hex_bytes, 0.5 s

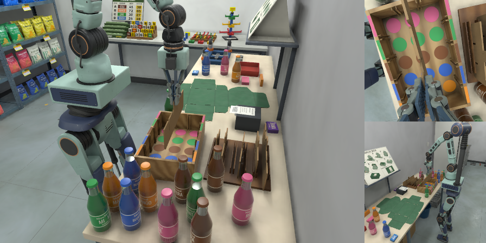R -29 410 838, 0 100 -1, 98 0 -19, 3. Base. Camera 655, 0 52 86, 100 0 0

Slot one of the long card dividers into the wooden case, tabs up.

82865890E8047FB7E8FFF800800800
